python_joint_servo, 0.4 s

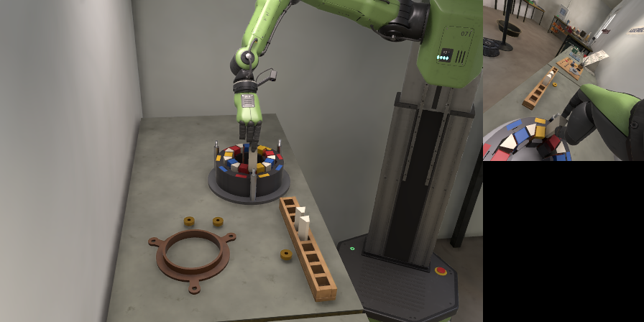R joints -44 119 83 26 100, 521 -459 155, 3 2 -100, 89 45 4, 6, tips 16 32 123, 16 62 125, 6 45 62, -10 43 56. Torso joints 727. Base. Camera 1525 -110 725, -81 -31 -50, -36 93 2
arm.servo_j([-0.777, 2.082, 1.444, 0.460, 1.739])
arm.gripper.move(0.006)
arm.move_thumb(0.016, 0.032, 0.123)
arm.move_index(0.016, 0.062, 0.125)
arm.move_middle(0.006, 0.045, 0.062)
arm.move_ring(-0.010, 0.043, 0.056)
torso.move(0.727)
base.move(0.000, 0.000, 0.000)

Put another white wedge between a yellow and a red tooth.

arm.servo_j([-0.773, 2.084, 1.443, 0.463, 1.741])
arm.gripper.move(0.000)
arm.move_thumb(0.022, 0.069, 0.105)
arm.move_index(0.023, 0.025, 0.105)
torso.move(0.718)
